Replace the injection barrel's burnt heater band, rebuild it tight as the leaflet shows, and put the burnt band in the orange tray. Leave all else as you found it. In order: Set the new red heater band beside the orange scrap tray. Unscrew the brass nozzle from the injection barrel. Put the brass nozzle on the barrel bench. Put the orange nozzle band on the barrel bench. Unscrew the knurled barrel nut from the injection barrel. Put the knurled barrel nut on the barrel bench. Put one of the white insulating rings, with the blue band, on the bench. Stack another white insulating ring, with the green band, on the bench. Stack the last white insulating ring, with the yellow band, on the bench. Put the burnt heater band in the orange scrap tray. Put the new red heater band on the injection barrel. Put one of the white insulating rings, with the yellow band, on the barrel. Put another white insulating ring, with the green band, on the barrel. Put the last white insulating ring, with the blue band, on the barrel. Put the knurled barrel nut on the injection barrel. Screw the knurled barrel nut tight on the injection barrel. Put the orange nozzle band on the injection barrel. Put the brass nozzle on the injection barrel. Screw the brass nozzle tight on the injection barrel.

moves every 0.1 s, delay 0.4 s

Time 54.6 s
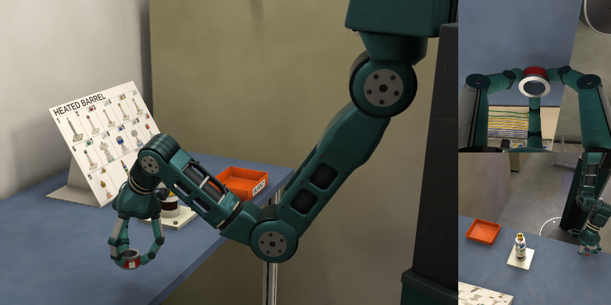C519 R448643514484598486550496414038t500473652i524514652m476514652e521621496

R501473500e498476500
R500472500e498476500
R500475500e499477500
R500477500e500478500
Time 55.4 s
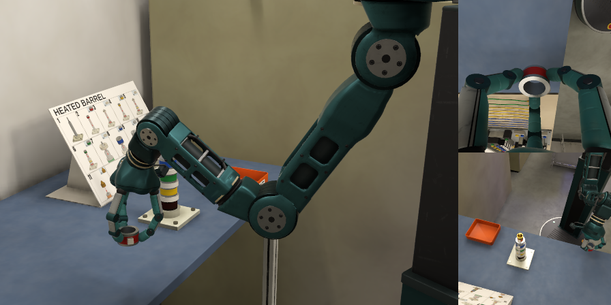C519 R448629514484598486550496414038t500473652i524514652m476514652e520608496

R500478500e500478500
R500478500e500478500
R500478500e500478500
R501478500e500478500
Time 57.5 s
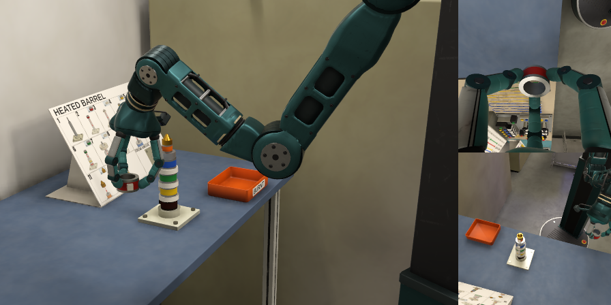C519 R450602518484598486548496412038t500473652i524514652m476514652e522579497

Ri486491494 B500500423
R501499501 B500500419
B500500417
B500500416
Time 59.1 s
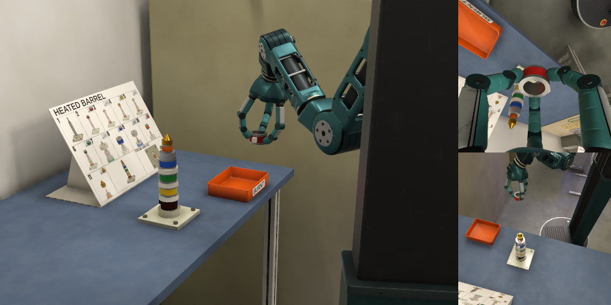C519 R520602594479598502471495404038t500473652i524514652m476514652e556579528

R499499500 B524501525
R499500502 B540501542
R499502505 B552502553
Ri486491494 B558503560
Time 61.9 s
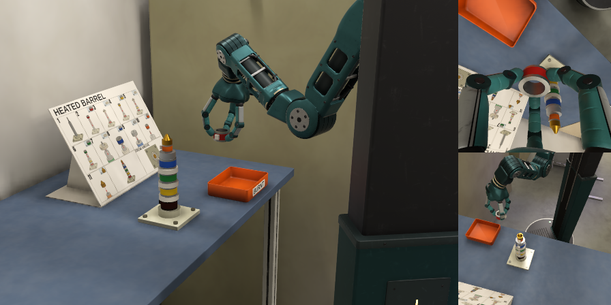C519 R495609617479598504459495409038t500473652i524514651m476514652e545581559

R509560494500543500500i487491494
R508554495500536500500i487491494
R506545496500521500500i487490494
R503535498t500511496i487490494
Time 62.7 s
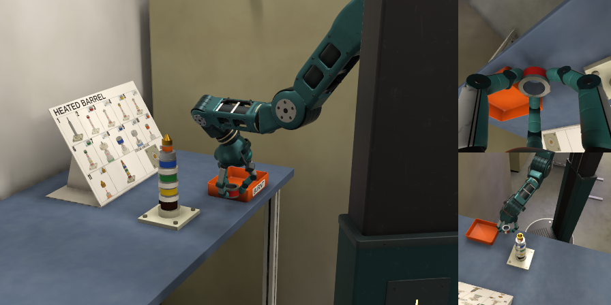C519 R501648614497598521400496504038t500473652i524514651m476514652e536576563

Ri487490494m513492494
Ri487490494m513492494
Rt500507498i492494497m508494497
R500500500500499500500t500502499i498498499m502499499
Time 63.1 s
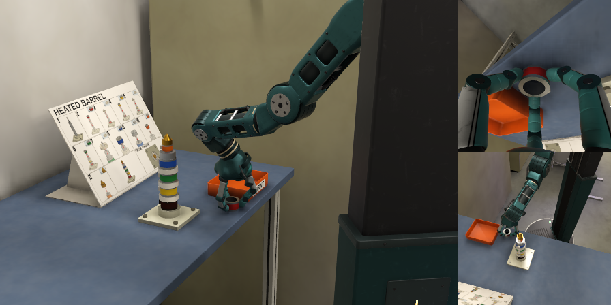C519 R501656613496598521400495505038t500473652i524514651m476514652e534574564

R500500500500497500500t500499500i501500500m499500500
R500500500500497500500t500498500i501501500m499501500
R500497500500497500500t500498500i501501500m499501500
R500489500t500498500i502501500m498501500
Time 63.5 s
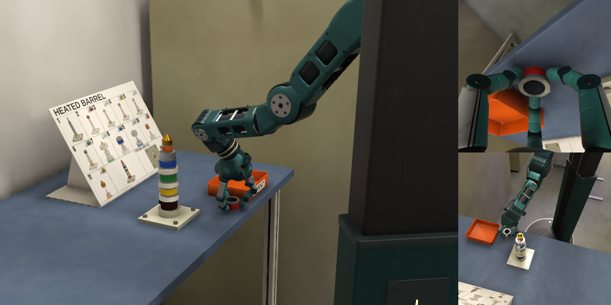C519 R501656613496598521400495505039t500473652i524514652m476514652e534574564

R500481500t500493500i506503500m495503500
R500478500t500493500m495503500
R501482500m496503500
R500490500i502501500
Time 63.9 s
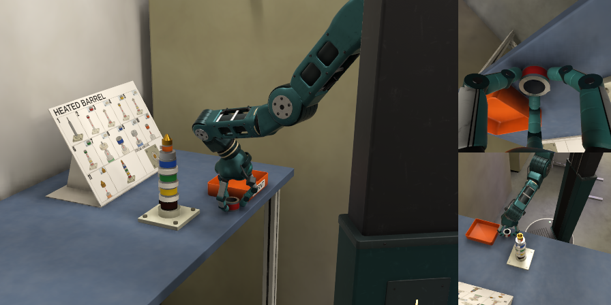C519 R501655613496598521400495501043t500470652i526515652m474515652e535574564

hold
R500500500
hold
Rt500499501i501501501m499501501
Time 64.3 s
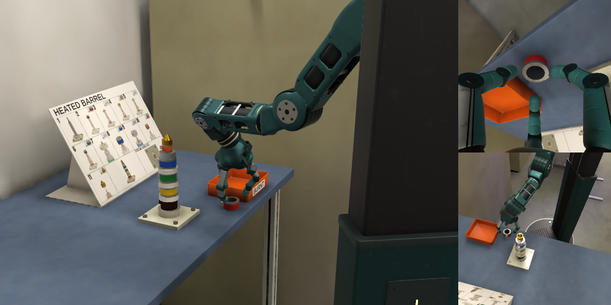C519 R501647613495598521400495501056t500463652i531518652m469518652e537577562

Rt500490503i509505503m492505503
Rt500475504i522513504m478513504
Rt500465501i533519501m467519501
Rt500468498i532518497m468518497
Rt500478496
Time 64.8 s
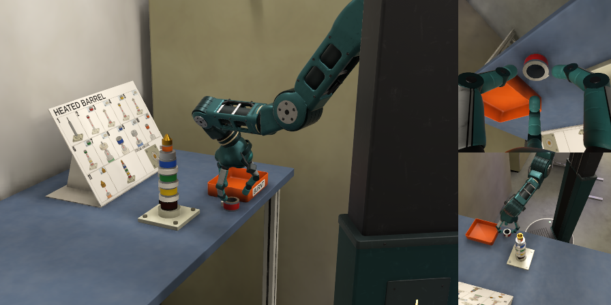C519 R501647613496598521400495501058t500463653i532518652m468519652e537577562

hold
hold
hold
Rt500499500
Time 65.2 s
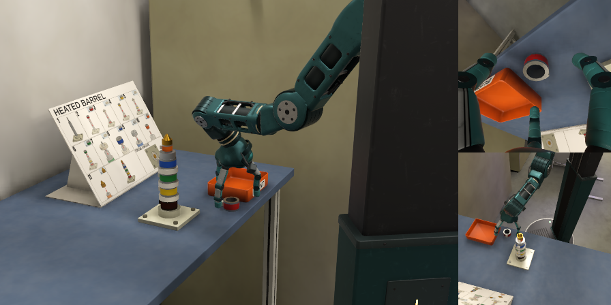C519 R501647613496598521400495501130t500427655i564537655m436537656e537577562

R500497500500496500500t500508500i497498500m503498500
R500489500500482500500t500513500i492495500m508495500
R500480500500469499500i490494500m510494500
R500472500499462498500t500508499i491495499m509495499
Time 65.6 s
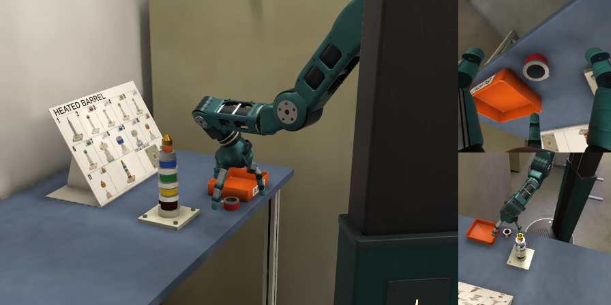C519 R501647613496598521400495501148t500416653i573542653m427542653e537577562

R498468500499460496500t500505500i491495500m509495500
R497465500499459495500t500504500i490494500m509495500
R496464499499459494500t500505500i489494500m510494500
R496463499499459494500t500506500i490494500m509495500
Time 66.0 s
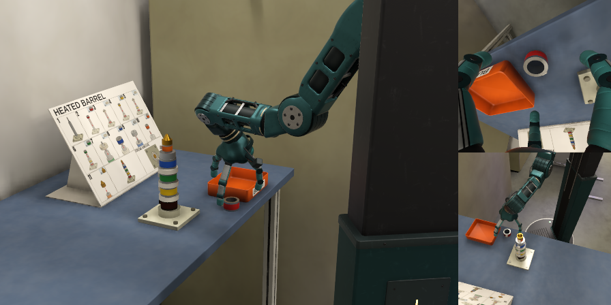C519 R501643613491598519402496478131t500428653i565537653m435537653e541580558

R496463499499459494500t500507500i490494500m510494500
R496465498498459494500t500508500i490494500m510494500
R495468498498459494500t500508500i490494497m510494499
R493471498499460494500t500509500i490494492m510494493
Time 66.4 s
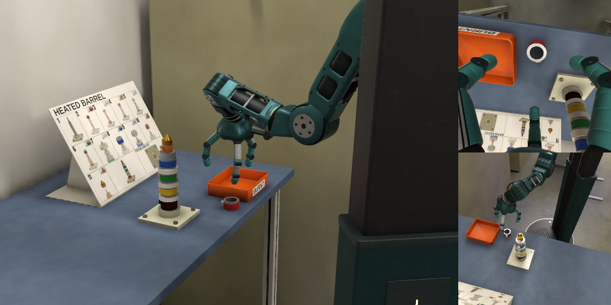C519 R500629613489599511430500429109t500434653i553530653m447531653e546583555

R491472498499462494500t500508500i490494488m510494489
R488472497499468495500t500510499i491495488m510494486
R480473493499481496500t500512492i496498493m504498493
R463477487499506498500t500512489i497498496m503498495
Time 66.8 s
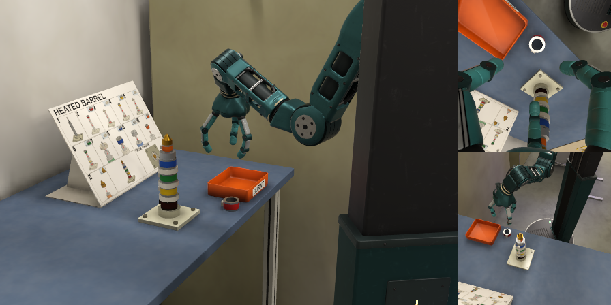C519 R498614612493600504481502402084t500444653i540523652m459524653e547583555

R449483481499528499500t500512486
R440490478499539500500t500507497i497498498m503498497
R441497479500539500500t500496505i500500499m500500499
R450503483500534500500t500498502
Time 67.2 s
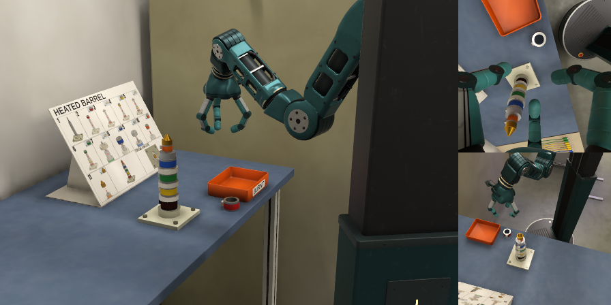C519 R493603610499600501524501403056t500457650i528516638m471517639e542580558

R464509487500530500500t500502495i501500500m501500500
R479517492500525500500t500505495i496498498m505497498
R490523497500520501500t500501497i500500501m500500501
R497523499500515501500t500500498i501501501m498501501
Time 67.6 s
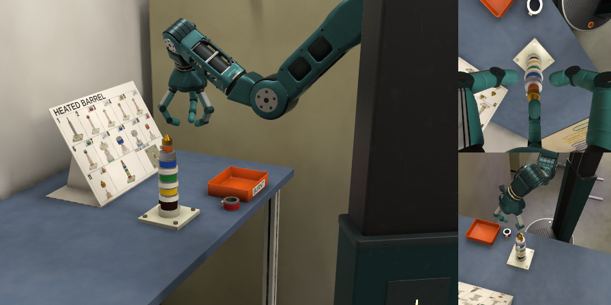C519 R471598602500600500479500402047t500466643i526515636m473515636e522567559

R500519500500511500500t500500498
R500510500500506500500m499501500
hold
hold
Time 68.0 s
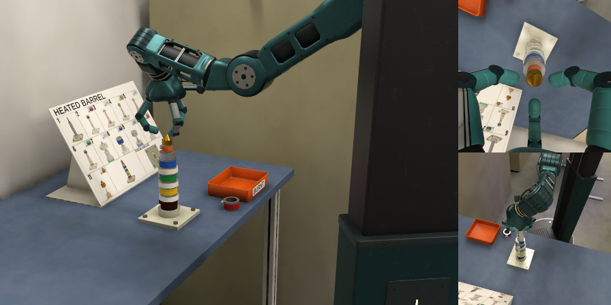C519 R460604598500600500445500416043t500468639i525515635m475514635e511556559

hold
R502500500t500503500i497498500m503498500
R502500500t500509500i492495500m508495500
Rt500510500i490494500m510494500
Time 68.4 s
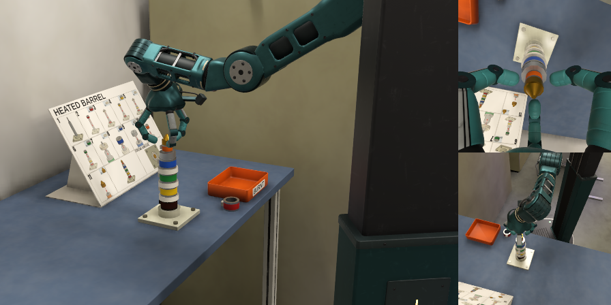C519 R460609598500600500437500423047t500468637i527516637m473516637e510554559

Rt500506500i495497500m505497500
R501499500500499500500t500504497i495497496m505497496
R501499500500498500500t500499500i498499500m502499500
R501500500500496500500t500502501i496498501
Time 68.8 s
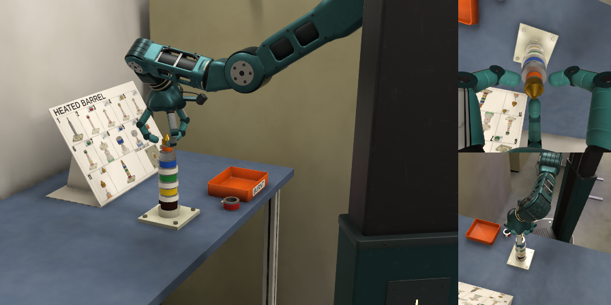C519 R460609598500600500437500422040t500472637i524514637m476514637e510555559

R500500500500491500500t500503501i501501501m499501501
R500500500500475500500t500505500i502501500
R500500500500458501500t500504497i493496496m507496496
R500500500500449501500t500509493i485491490m515491490
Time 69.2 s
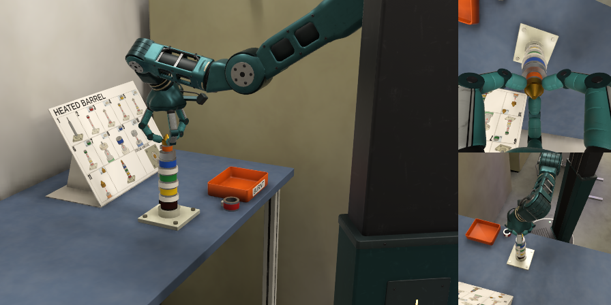C519 R461609598500600500438500422025t500479635i517510635m482510635e511555559

R500500499500447500500t500514489i480488484m521488483
R499500499500448500500m521488483
R500500499500448501500
R500500499500447501500
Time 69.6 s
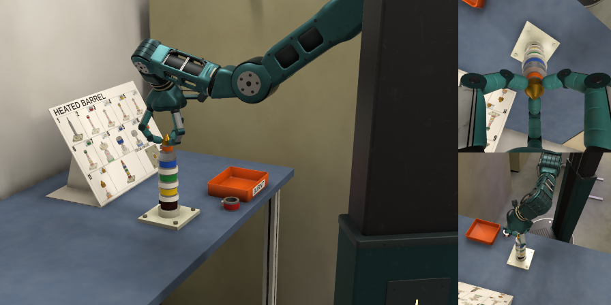C519 R461609598500600500466500406023t500481637i517510636m482511636e515562557

R500500499501450501500
R500499499501468501500
R500499498500487501500
Rt500513490i482489485m520488484
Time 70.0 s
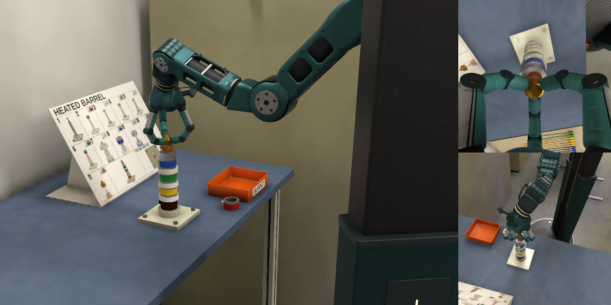C519 R461609599500600499539499408021t500481636i515509635m483510636e525571556

hold
Rt500510493i486492490m515491489
R500500498500502500500t500503498i495497497m506497497
R500500498500503499500t500499500i501500500m500500501
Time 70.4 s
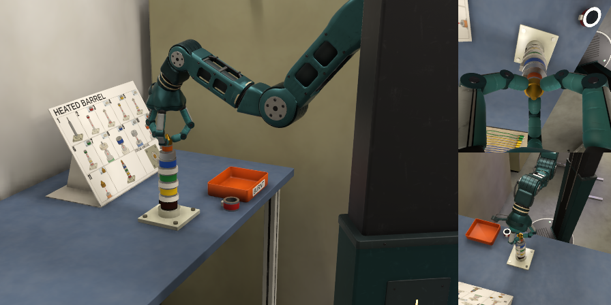C519 R461609599500600500577501436021t500482636i515509635m483510636e529573557

R500500498499505499500t500498500m499501500
R500500498499510500500t500498500i502501500m498501500
R500500499500528500500t500498500i502501500m498501500
R500500499500547499500t500497500i502501500m498501500
R500500499500557499500i502501500
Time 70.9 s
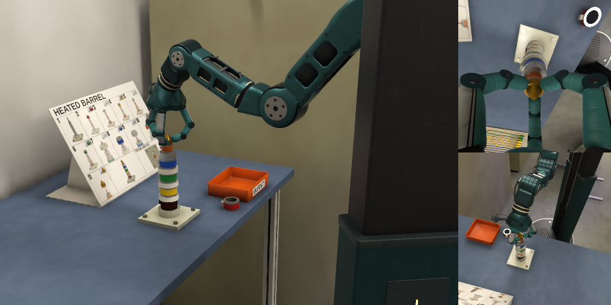C519 R460609599500600500576501435022t500481636i515509635m482510636e529573557

R500500500501559500500i502501500
R500500501501560500500
R500499501500560499500
R500499501500559499500
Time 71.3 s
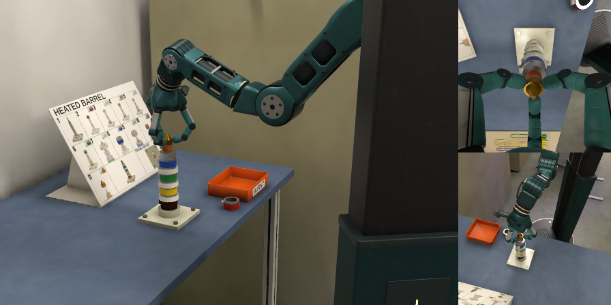C519 R461609598500600499548499412027t500478636i518510636m480511637e526571556

R500499501501555499500i501500501
R500499501501536499500
hold
hold
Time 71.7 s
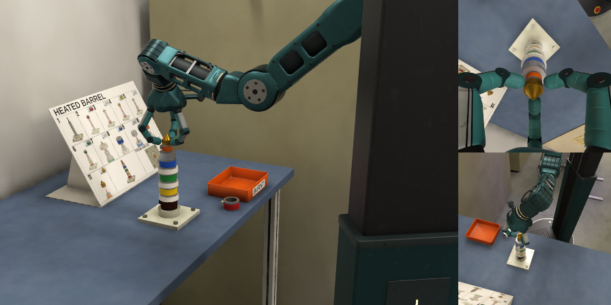C519 R461609598499600499467499406030t500476636i520511636m480512636e515562557

hold
Rt500505500i496497500m504498500
R500500500499497500500
R500500500499495500500t500505500i495497500m504498500
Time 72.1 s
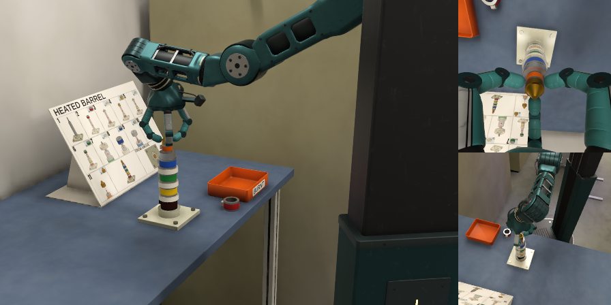C519 R460609598500600501424501435031t500476636i520512636m480512636e508551561

R500500500500490500500t500499500i499500500m501500500
R500500500500473501500t500502498i495497497m505497497
R500501500500454501500t500505496i491495493m509495494
R501501500500443500500t500508495i489494492m510494493
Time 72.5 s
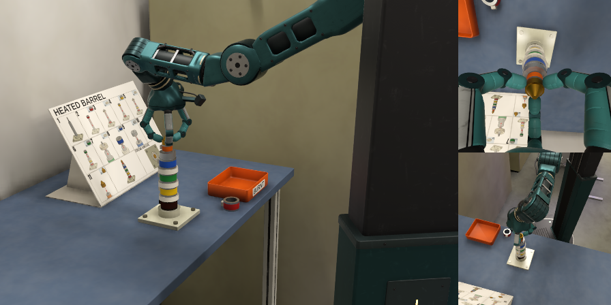C519 R461609598500600500425500434025t500480636i518510637m482511637e508551561

R501500500501441500500i489494492m510494492
R501500500500441500500m510494493
R501499500500441500500
R501499499500441500500
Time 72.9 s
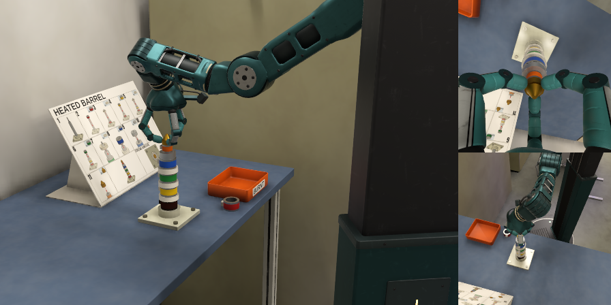C519 R460609598500600499453499412022t500480636i516509636m484509636e513559558

R501499499500445501500
R501499500500464501500
hold
hold
